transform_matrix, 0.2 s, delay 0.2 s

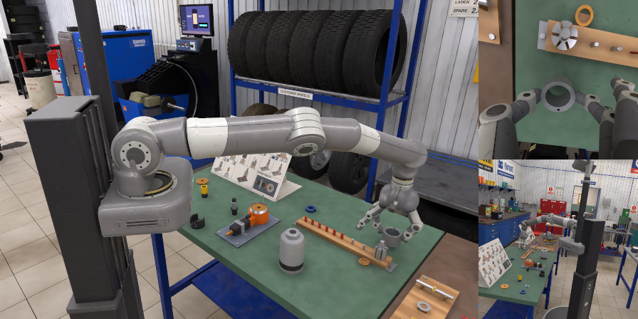R 806 108 64, 0 0 -100, -72 70 0, 53, tips 0 -40 176, 30 99 175, 0 37 178, -30 96 176. Base. Camera 229 -784 752, 8 91 -40, 100 -9 -2
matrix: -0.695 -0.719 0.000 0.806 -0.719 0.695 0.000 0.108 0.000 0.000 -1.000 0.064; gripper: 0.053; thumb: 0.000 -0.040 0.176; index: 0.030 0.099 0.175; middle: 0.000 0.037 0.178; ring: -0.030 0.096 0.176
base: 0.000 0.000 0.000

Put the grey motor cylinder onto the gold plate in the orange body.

matrix: -0.701 -0.713 -0.001 0.792 -0.713 0.701 0.000 0.114 0.001 0.000 -1.000 0.086; gripper: 0.039; thumb: 0.000 -0.024 0.173; index: 0.030 0.096 0.176; middle: 0.000 0.013 0.172; ring: -0.030 0.095 0.176
